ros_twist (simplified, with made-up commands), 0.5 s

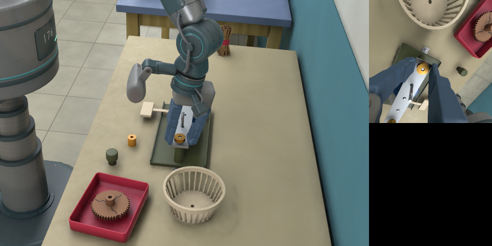R 560 -318 81, -18 -4 -98, -95 -24 18, 34. Camera 656 -1173 771, -7 80 -60, 99 12 5

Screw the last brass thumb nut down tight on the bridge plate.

twist: {linear: {x: 0.015, y: -0.009, z: -0.004}, angular: {x: -0.01, y: 0.01, z: 1.13}}
gripper: {position: 0.000}
